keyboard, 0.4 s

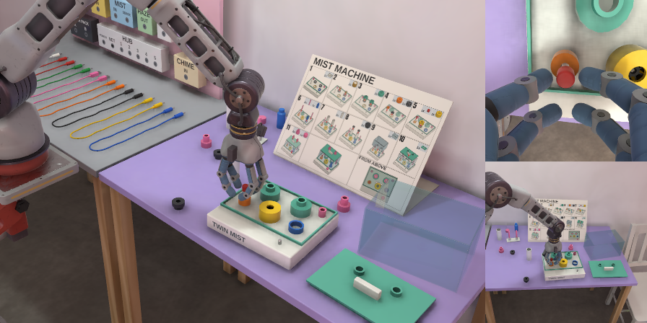R 16 779 1127, 0 100 0, 85 0 -53, 22, tips 18 -19 146, 18 19 147, -18 13 146, -18 -12 146. Base. Camera 1634, 1 53 85, 100 -3 0

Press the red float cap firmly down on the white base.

> f3 x7 thumb 0 3 0 index 0 -3 0 middle 0 -4 0 ring 0 4 0
